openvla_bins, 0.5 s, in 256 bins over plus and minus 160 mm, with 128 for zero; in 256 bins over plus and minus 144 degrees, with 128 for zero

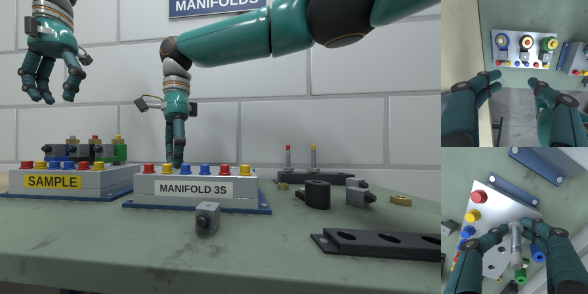R -99 29 331, 0 100 0, -41 0 91, 19, tips 0 -18 145, 12 17 146, -12 19 147. L -357 -113 318, 1 100 1, 99 0 -10, 44, tips 0 32 146, 12 -30 147, -12 -30 147. Base. Head 6 0. Camera 105, 0 -100 0

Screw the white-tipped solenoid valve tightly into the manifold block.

126 128 128 128 183 128 9 128 128 128 128 128 128 128 128 128 128 128 128 128 128 128 91 128 128 128 128 128 128 128 128 128 128 128 128 128 128
